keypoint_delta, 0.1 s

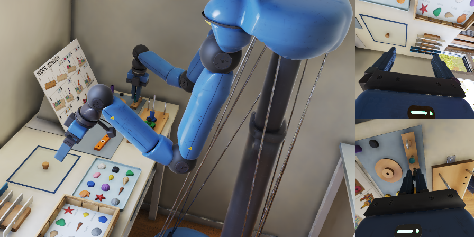R -51 1006 1893, 0 100 1, 98 1 -21, 12. L -223 824 1155, -42 90 9, -20 0 -98, 94. Base. Camera 1071, 8 50 86, 99 -15 0

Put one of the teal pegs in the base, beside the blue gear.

R526471499513501497489500498 L500500500 B500500500
